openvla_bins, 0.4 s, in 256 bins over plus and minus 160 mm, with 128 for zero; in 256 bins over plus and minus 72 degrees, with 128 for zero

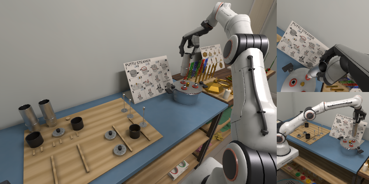R 341 -258 934, -3 87 50, -59 -42 69, 43, tips 22 34 176, 34 98 178, 9 99 178, -14 61 79, -31 60 72. Base. Camera 571, 2 -86 -50

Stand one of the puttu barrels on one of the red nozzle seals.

135 143 140 128 129 128 53 129 128 128 128 127 128 128 128 128 128 128 128 128 128 128 128 128 128
